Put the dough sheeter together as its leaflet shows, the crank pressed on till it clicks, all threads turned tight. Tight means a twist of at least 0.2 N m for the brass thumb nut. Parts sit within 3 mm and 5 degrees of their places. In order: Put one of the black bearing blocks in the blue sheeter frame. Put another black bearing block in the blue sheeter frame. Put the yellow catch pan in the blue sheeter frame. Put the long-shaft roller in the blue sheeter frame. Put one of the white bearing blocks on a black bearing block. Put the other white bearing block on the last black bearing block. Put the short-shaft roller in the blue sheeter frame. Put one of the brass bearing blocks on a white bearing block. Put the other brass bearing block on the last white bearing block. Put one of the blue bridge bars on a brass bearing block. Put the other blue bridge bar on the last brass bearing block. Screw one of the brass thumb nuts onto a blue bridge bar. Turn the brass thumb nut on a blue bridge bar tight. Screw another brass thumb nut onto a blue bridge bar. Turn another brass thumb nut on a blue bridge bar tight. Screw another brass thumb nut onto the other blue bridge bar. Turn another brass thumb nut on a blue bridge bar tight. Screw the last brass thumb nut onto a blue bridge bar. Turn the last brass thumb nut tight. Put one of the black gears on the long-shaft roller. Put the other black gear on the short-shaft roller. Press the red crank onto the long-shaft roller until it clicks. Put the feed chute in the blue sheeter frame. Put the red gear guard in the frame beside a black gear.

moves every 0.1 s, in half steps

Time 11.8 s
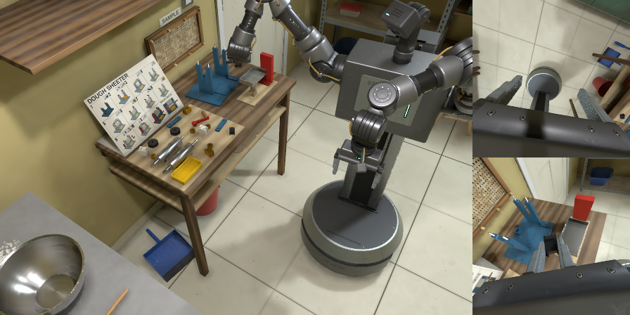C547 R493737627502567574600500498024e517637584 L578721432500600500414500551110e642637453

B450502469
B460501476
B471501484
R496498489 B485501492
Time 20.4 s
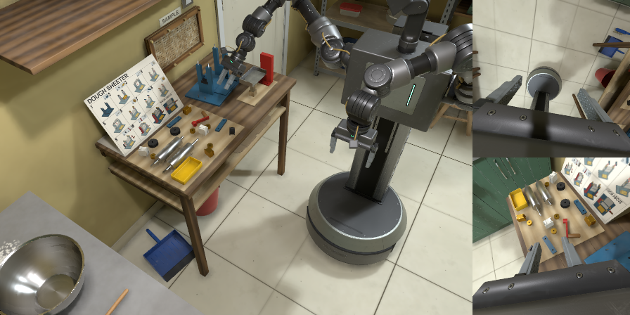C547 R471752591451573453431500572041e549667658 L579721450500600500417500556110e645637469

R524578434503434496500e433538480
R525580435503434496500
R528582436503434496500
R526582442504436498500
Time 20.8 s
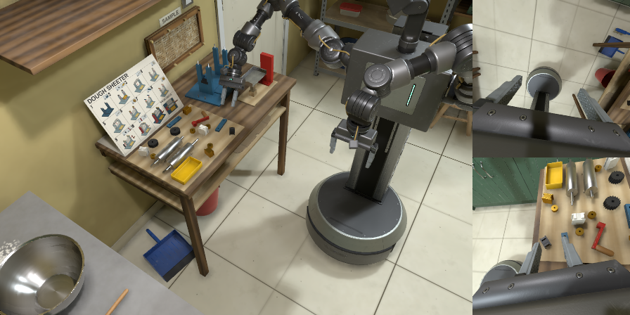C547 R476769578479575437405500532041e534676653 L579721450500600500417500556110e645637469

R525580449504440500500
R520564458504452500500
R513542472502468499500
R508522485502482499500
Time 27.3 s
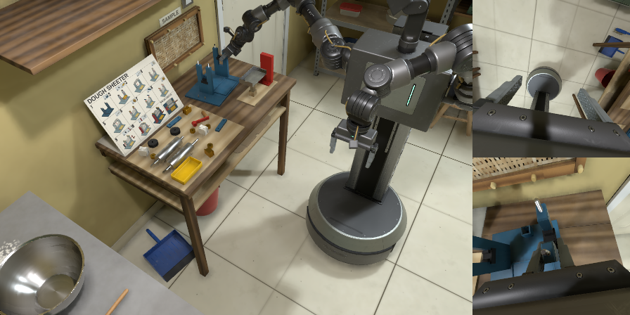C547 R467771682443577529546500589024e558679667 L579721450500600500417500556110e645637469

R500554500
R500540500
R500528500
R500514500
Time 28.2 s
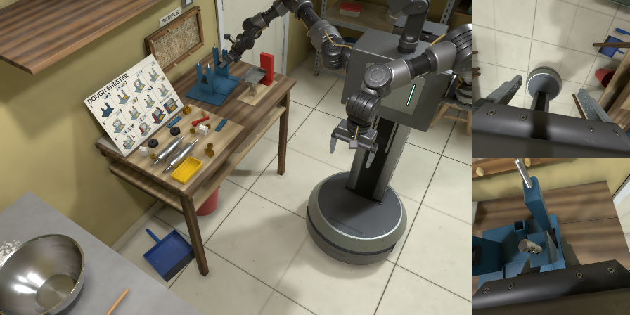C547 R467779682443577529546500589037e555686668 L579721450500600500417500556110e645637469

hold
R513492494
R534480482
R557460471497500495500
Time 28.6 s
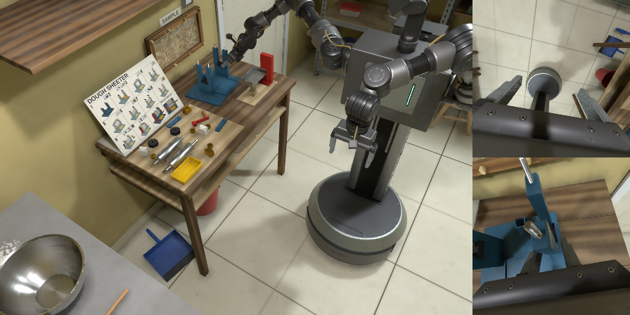C547 R471776679443577529546500589037e558684669 L579721450500600500417500556110e645637469

R575436463494500487500
R568416466485500472500
R543402480476500454500
R522392490470500441500
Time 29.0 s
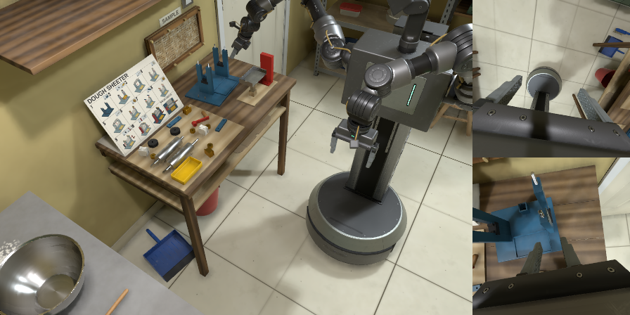C547 R483758674464591519545500589037e563666664 L580721450500600500417500556110e645637469

R514390491469502437500
R510402489473502446500
R508422489476502458500
R506452493484500475500
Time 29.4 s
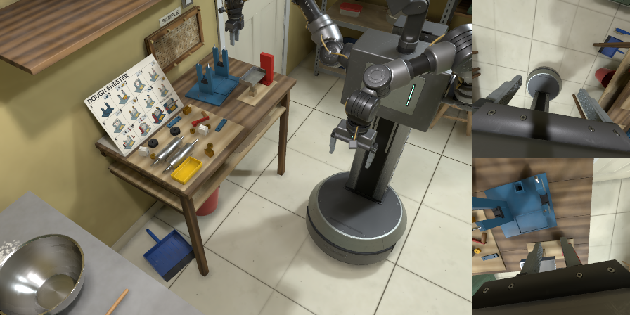C547 R485740672497600502546500589037e548653649 L579721450500600500417500556110e645637469

R503476496492500488500
hold
R500500500
hold
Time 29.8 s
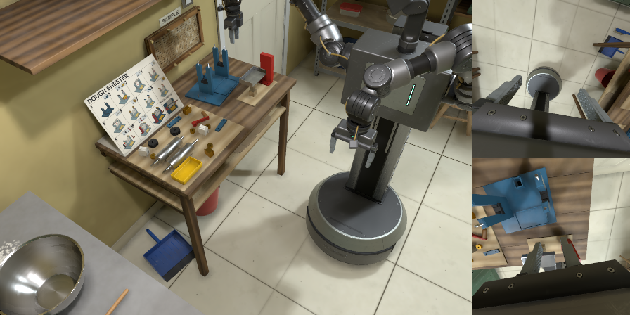C547 R485738672500600500546500589037e544652646 L579721450500600500417500556110e645637469

B501500499
B507500495
B519500485
B532499475
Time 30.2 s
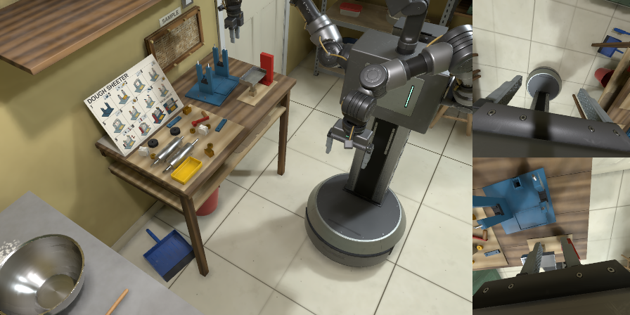C547 R486738673500600500549500587037e543652645 L574720448500600500419500559110e641637466

R496500495 B543499466
L493504495 B553498460
B558498455
R501500502 L498500501 B562497452
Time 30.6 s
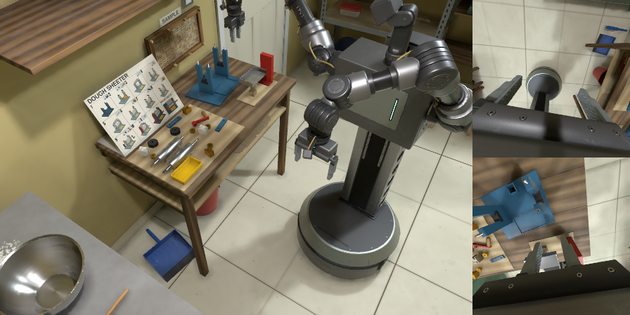C547 R487738674500600500559500580037e541652640 L545721440500600500427500569110e617637451

B561497453
B556498457
B550498463
B540499470
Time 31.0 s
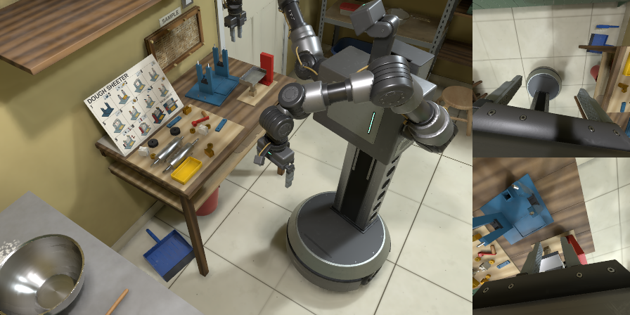C547 R488738675500600500569500572037e538652634 L515721436500600500437500577110e587637437

R504498502 B529499478
B516499488
R504500502 L507496502 B508500497
R504500502 B512500503
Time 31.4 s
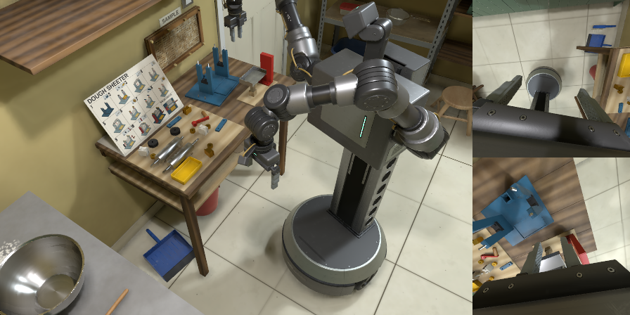C547 R487738675500600500571500570037e535652632 L508721435500600500439500579110e577637433

B524500504
B538500505
B548500507
B555500508
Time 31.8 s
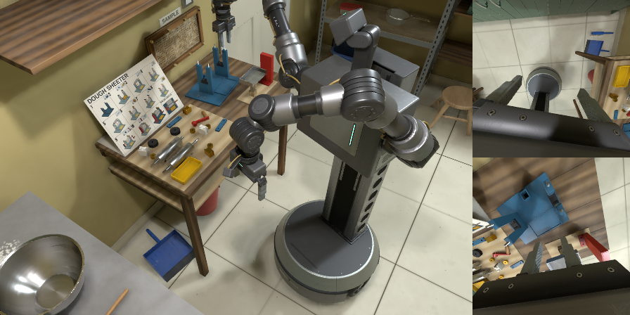C547 R470739662500600500570500571037e522653622 L495721422500600500438500578110e566637423

B559500508
B561500508
B559500508
B554500508
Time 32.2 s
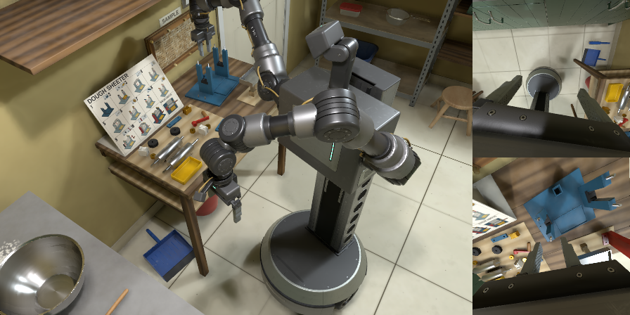C547 R447738643500600500569500573037e499652603 L477721403500600500436500577110e547637406

B545500506
B535500505
B523500503
B509500501
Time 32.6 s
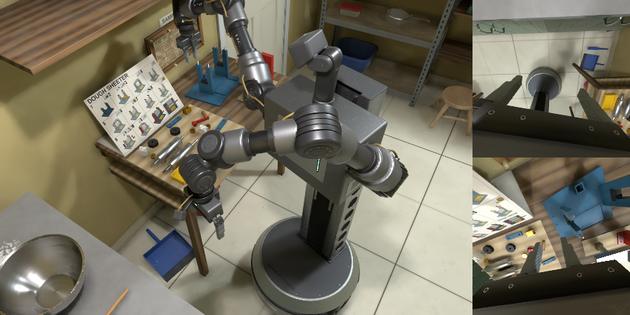C547 R434738631501600500568500574037e485652592 L467721393500600500435500576110e537637395

hold
hold
hold
hold
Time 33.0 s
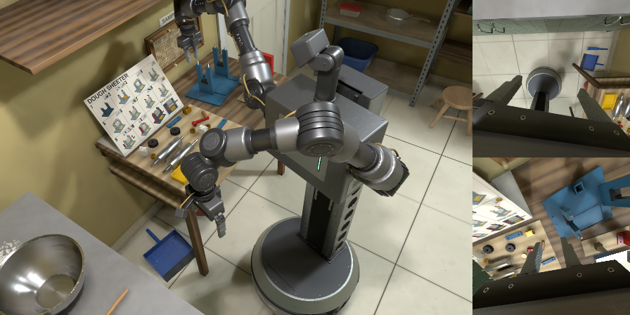C547 R435738632500600500568500574037e485652592 L468721394500600500435500576110e536637395

hold
hold
hold
R494508474500508500540
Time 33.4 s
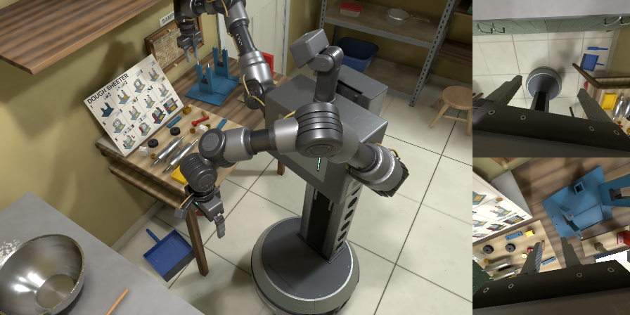C547 R435738632500600500568500573037e485652592 L468721393500600500435500576110e536637395

R482516442500518500540
R472526408500528500540
R467532387500536500540
R463536376500538500540
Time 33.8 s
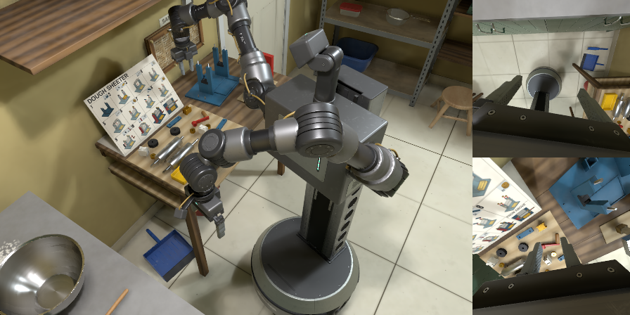C547 R429744612500600500582500557037e487654593 L468721393500600500435500576110e536637395

R462536375500538500540
R462536375500540500540
R462538372498540501531
R467538371498540501500
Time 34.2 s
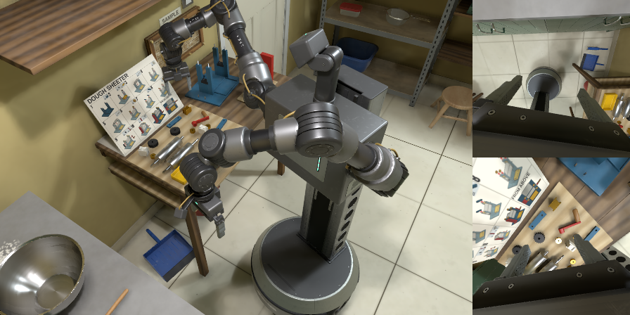C547 R421752585500600500595500531088e480660595 L467721393500600500435500576110e536637395

R471538370497540500500
R480540371499542498500
R485540371500542500500e424538478
R491542369498540501500e422532467
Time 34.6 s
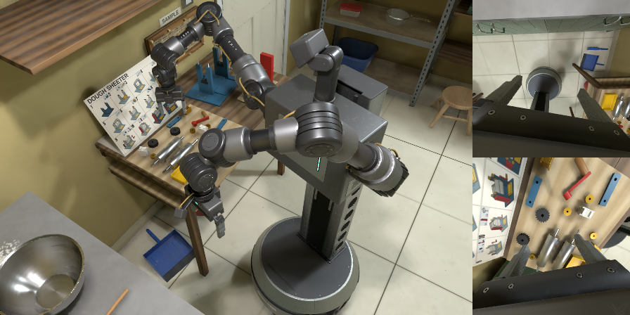C547 R417761558500600501600500502088e465668592 L467721394500600500435500576110e536637395

R498540374498538501500
R505536388497534500500
R505528410500528500500
R505526420500526500500
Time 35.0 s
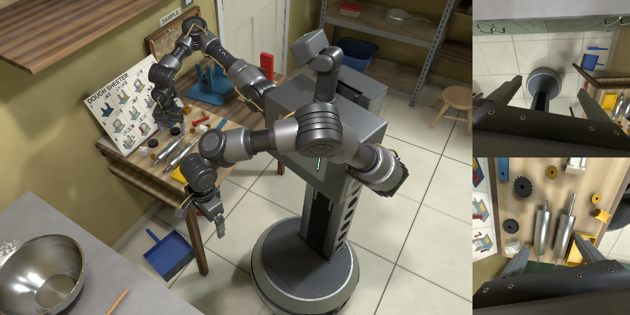C547 R417768536500600501598500478088e450679585 L468721393500600500435500576110e536637395

R508526423498524501500e450502450
R514526420498524501500e456456432
R515524416498524501500e455434410
R519528408497526500500e452434388
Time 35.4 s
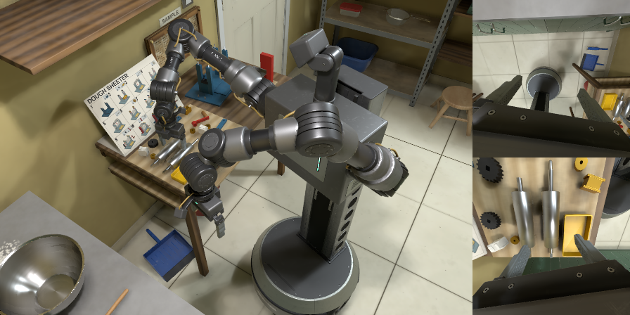C547 R420774519499600501592501461088e439674571 L468721393500600500435500576110e536637395

R526532397497530500500e449454378
R527532399497528500500
R523526422497522500500
R517516452497514500500
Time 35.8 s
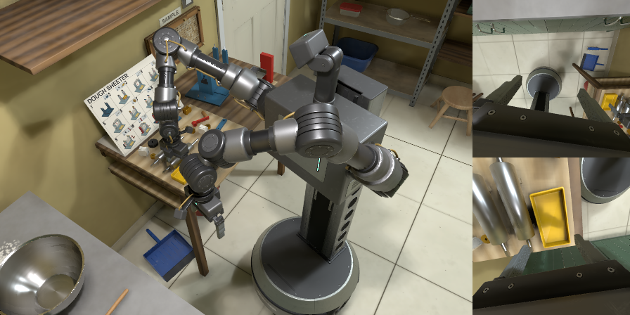C547 R426780501500600501583500445088e429668547 L467721393500600500435500576110e536637395

R509504479
hold
hold
R497500500500500500500
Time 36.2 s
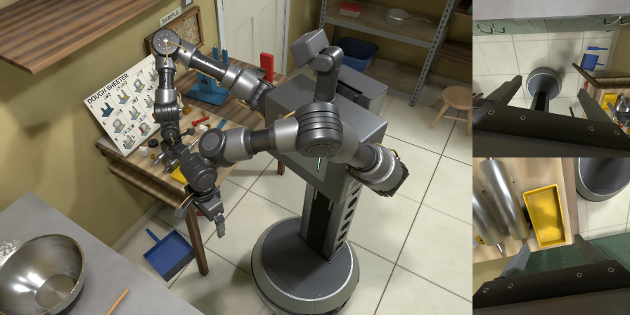C547 R426780500500600500583500444088e429668544 L468721394500600500435500576110e536637395

R499500498
R500504500
R500520500
R500538500
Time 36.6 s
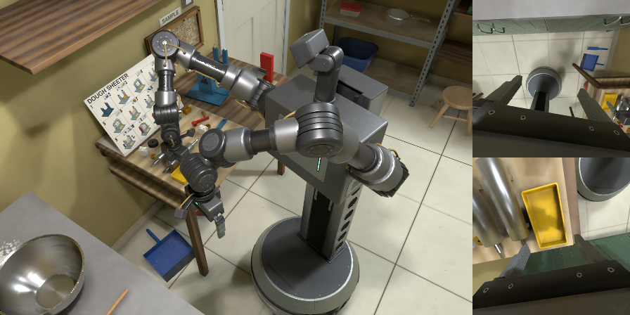C547 R426783500500600500583500444088e428669543 L468721393500600500435500576110e536637395

R499548498
R497550497
R499548498
R500540500
